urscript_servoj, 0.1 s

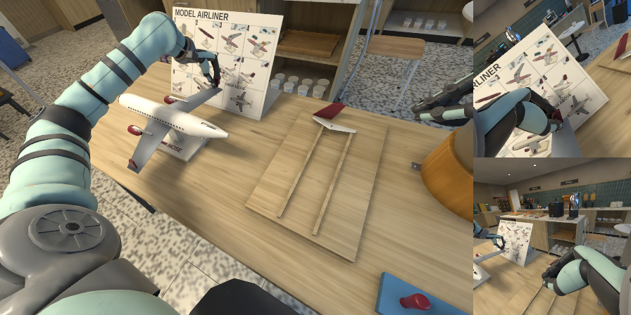R joints 92 75 -56 126 97 -51 104, 466 -38 277, -13 73 -67, 98 18 0, 0, tips 11 34 103, 18 40 105, 3 41 105. L joints 47 77 -17 86 102 -78 37, 595 426 138, 2 -17 -99, -100 3 -2, 1, tips 12 -33 105, 17 -45 105, 3 -47 105. Torso joints 182. Base. Head 32 42. Camera 169 45 472, 48 39 -78, 52 -85 -11
servoj([1.6114, 1.3046, -0.9808, 2.2025, 1.6848, -0.8985, 1.8082]) # right
rq_move(255) # right
set_thumb([0.011, 0.034, 0.103]) # right
set_index([0.018, 0.040, 0.105]) # right
set_middle([0.003, 0.041, 0.105]) # right
servoj([0.8180, 1.3422, -0.2922, 1.5034, 1.7825, -1.3649, 0.6535]) # left
rq_move(253) # left
set_thumb([0.012, -0.033, 0.105]) # left
set_index([0.017, -0.045, 0.105]) # left
set_middle([0.003, -0.047, 0.105]) # left
set_torso([0.182])
set_base([0.000, 0.000, 0.0000])
set_head([0.5582, 0.7332])

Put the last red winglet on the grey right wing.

set_thumb([0.011, 0.036, 0.102]) # right
set_index([0.019, 0.041, 0.105]) # right
set_middle([0.004, 0.040, 0.104]) # right
servoj([0.8210, 1.3387, -0.2991, 1.5008, 1.7763, -1.3681, 0.6538]) # left
rq_move(255) # left
set_thumb([0.013, -0.043, 0.101]) # left
set_index([0.017, -0.038, 0.103]) # left
set_middle([0.003, -0.044, 0.104]) # left
set_base([0.000, 0.000, 0.0001])
set_head([0.5556, 0.7332])
